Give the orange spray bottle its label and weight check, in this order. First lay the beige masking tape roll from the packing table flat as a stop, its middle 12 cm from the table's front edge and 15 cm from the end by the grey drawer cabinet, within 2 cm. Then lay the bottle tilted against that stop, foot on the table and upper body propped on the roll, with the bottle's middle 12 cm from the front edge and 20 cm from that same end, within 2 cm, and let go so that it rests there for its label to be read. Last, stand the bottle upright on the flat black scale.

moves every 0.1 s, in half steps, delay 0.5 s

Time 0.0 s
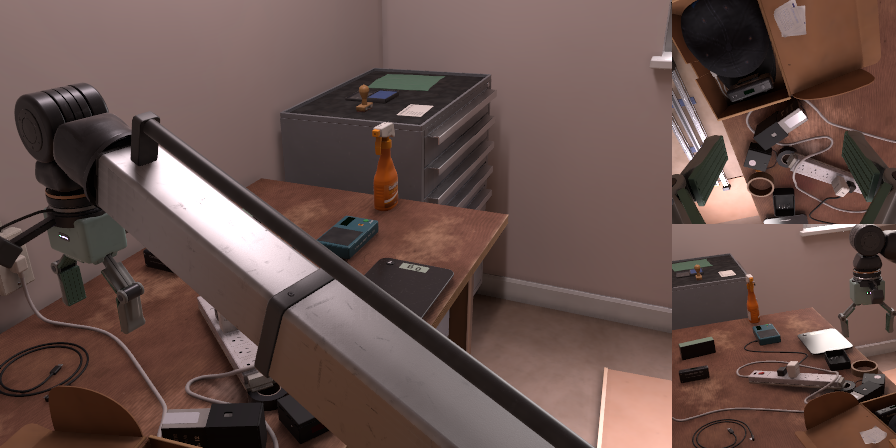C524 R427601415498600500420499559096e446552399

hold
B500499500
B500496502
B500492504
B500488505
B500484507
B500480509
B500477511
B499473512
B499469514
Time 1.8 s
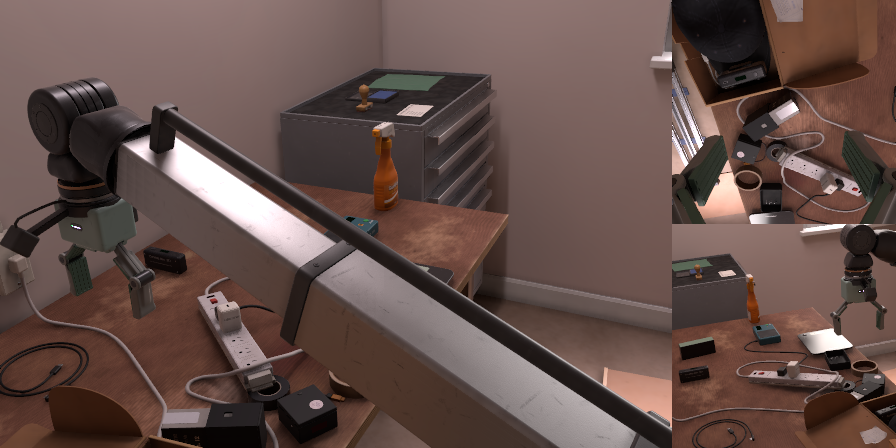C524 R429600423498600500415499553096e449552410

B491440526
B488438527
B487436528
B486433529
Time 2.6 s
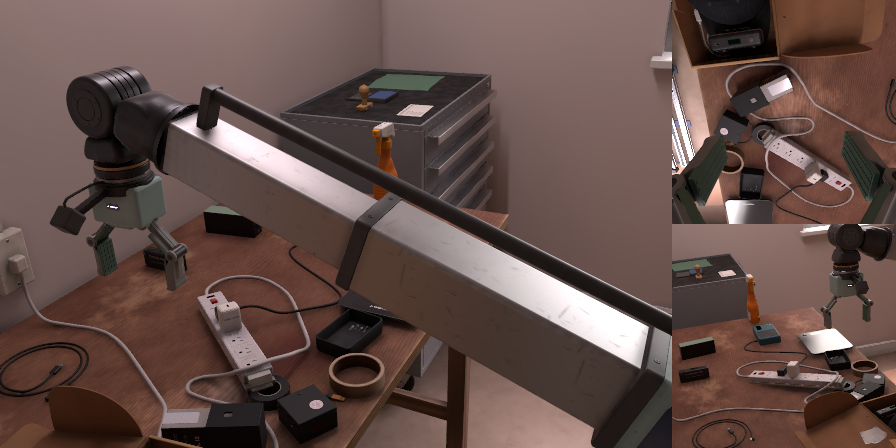C524 R435600437499600500408499540096e457552428

B476429531
B474429532
B473429532
B471429532
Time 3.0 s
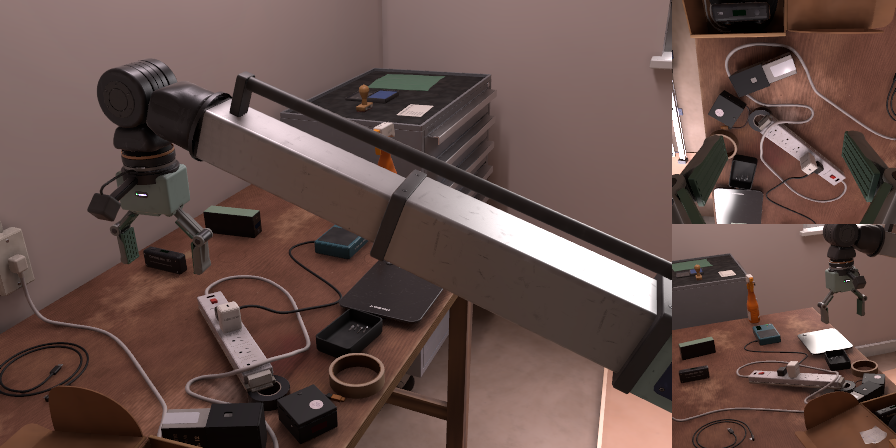C524 R440601446499600499405499531096e464552438

B468430531
B467432531
B466433531
B465435531
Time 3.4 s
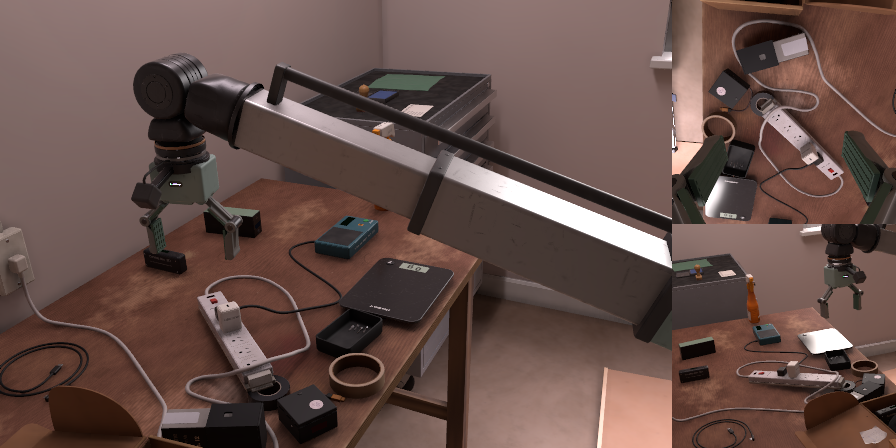C524 R449600454499600499403499522096e473552449

B464437530
B464439530
B464441529
B463444528
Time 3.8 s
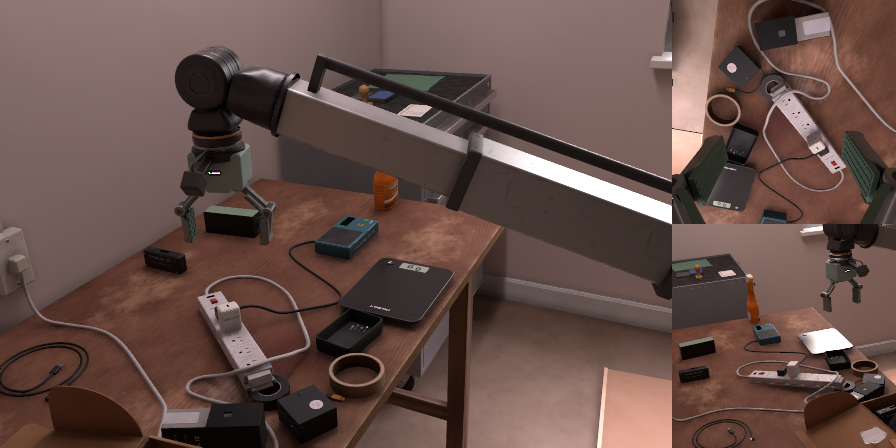C524 R460601462499600499401499513096e485552459

B463447527
B464450526
B464453525
B465456524
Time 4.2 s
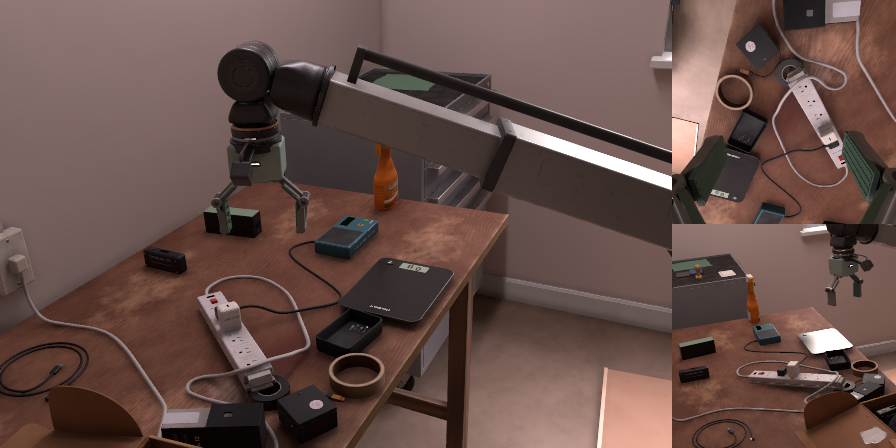C524 R471601469499600499400499504096e497552468

B466458523
B468461522
B469465520
B471469519
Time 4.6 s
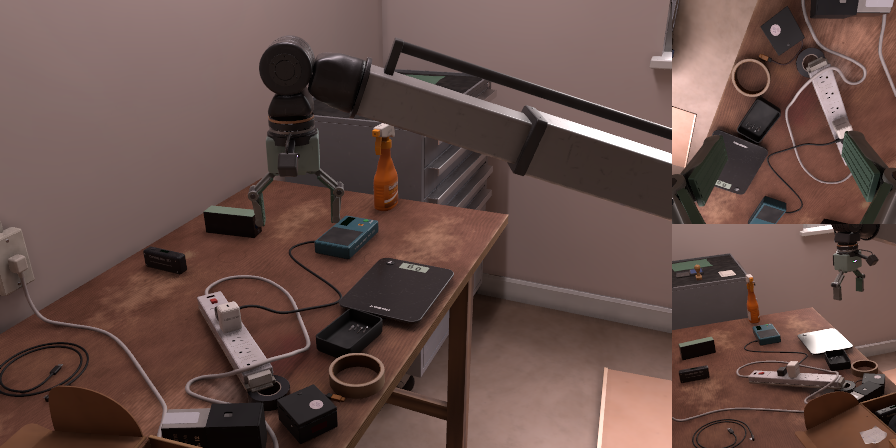C524 R483601475499600499400499496096e509552476

B473471517
B475474516
B477477514
B480480513
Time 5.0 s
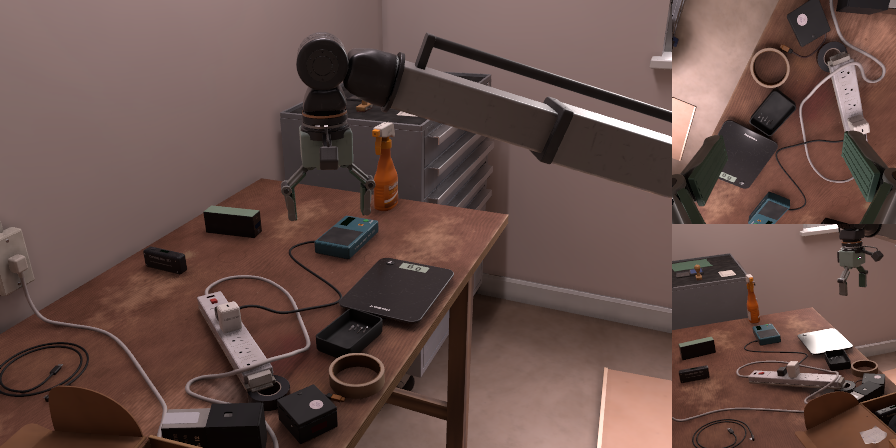C524 R495600480499600499401499489096e520552482

B483483511
B485485509
B487488507
B490491506
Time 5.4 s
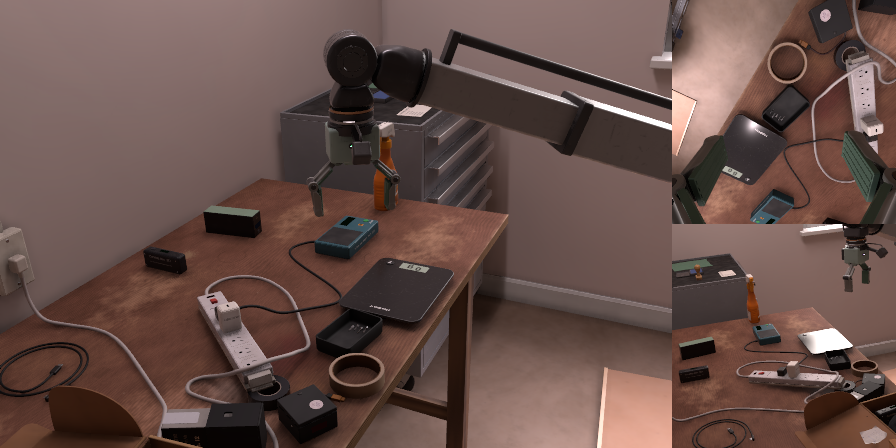C524 R504600483499600499401499484096e528552486

B494494504
B497497502
hold
hold
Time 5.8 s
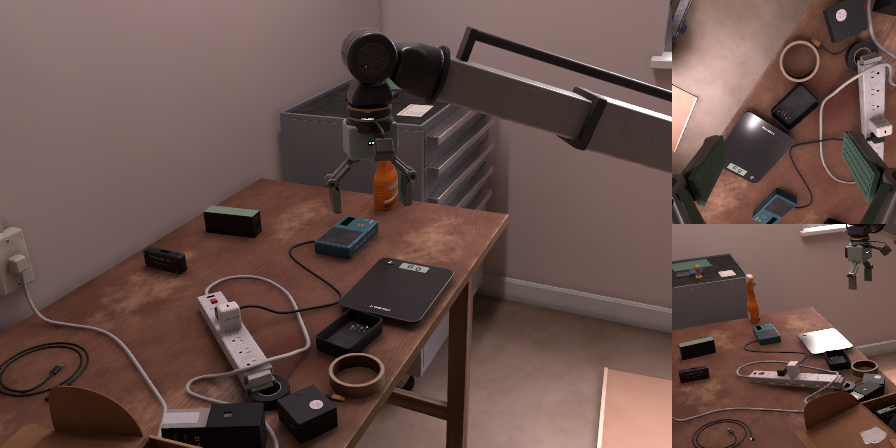C524 R509601485499600499402499481096e533552488

hold
hold
R500502500501494502460
R500506500504488502460
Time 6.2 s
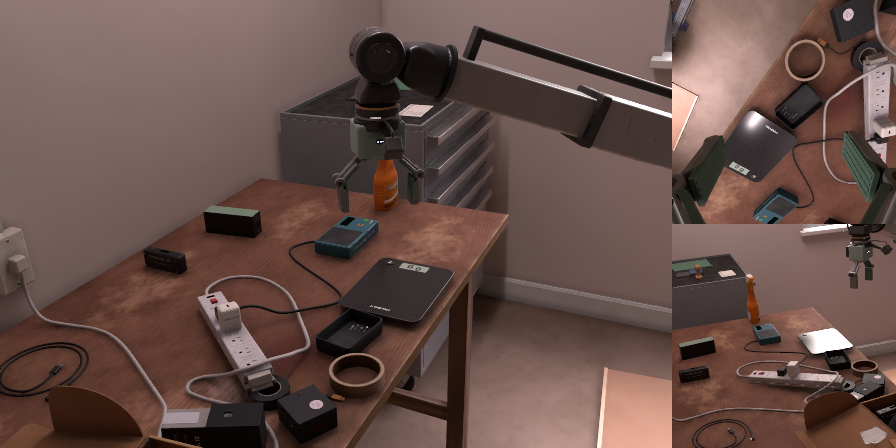C524 R511601485499600499402499480096e535552489

R500512497507480502460
R502518496510472503500
R502524496511460504460
R502530496514450505482
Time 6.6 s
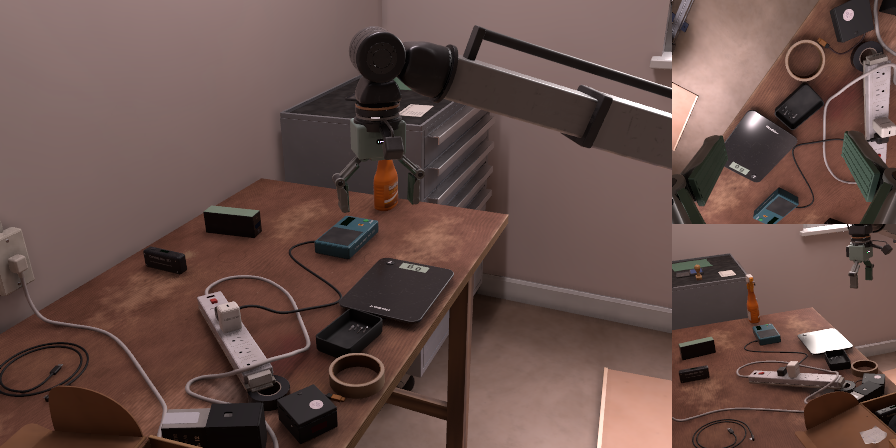C524 R511601485499600499402499479096e535552489

R501536494519438506500
R502540493524428505500
R502546493530416503500
R504550492533408501500
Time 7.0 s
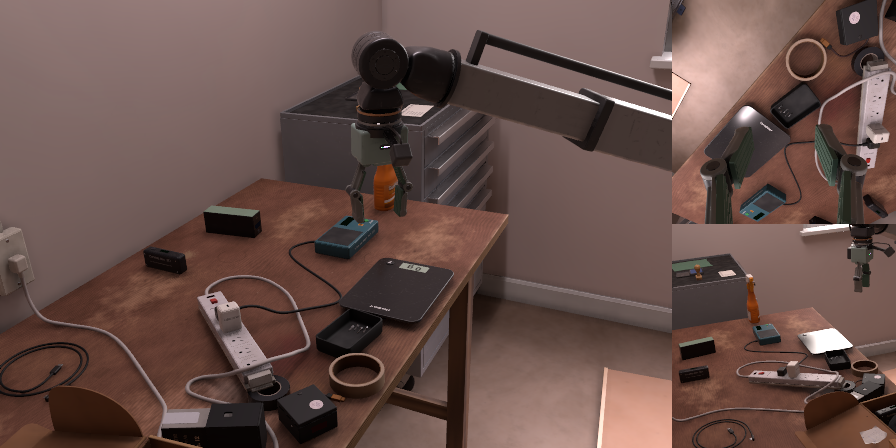C524 R511603485497600503406498465056e536555486

R503556490538400497500
R503558490541396492500
R503558490544396490500
R503558490548396484500
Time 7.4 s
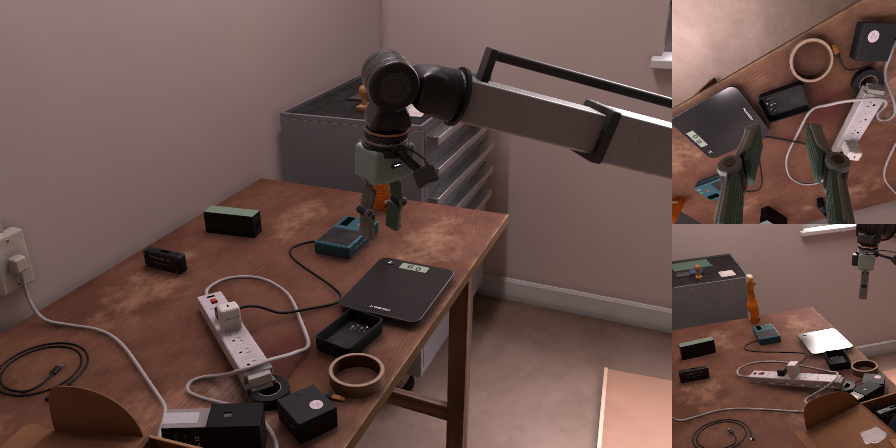C524 R511609484491599513426502432040e540561481

R503556490550396480500
R504556492552398476500
R503556490553400474500
R504554492555402470500
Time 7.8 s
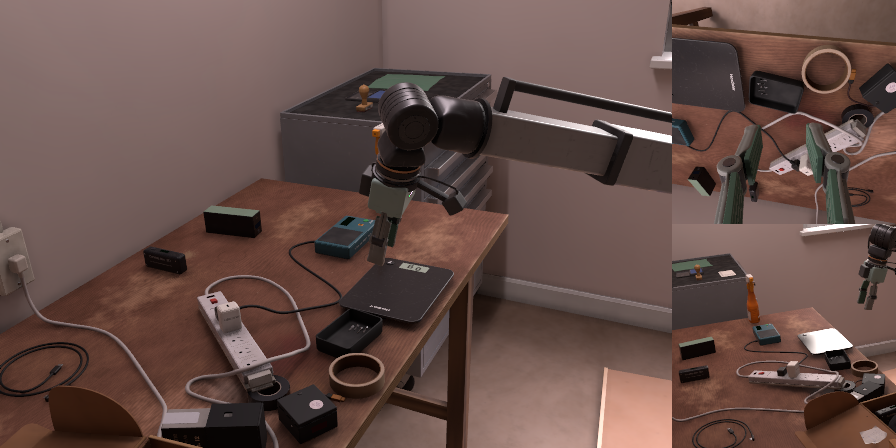C524 R512619482483595527475522406040e545572472

R504554489558404467500
R503554490559406466500
R503554490562408462500
R503554490562412459500
